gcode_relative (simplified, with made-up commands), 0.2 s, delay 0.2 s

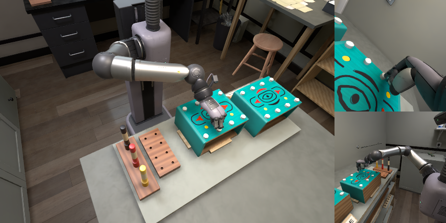R 598 -24 164, 33 9 -94, 95 -1 33, 0, tips 18 37 67, 14 42 105, 5 37 62, -9 34 55. Base. Camera 800 -374 708, -50 33 -80, 49 87 4

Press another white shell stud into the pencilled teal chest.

G91 G1 X0.7 Y-0.4 Z21.9
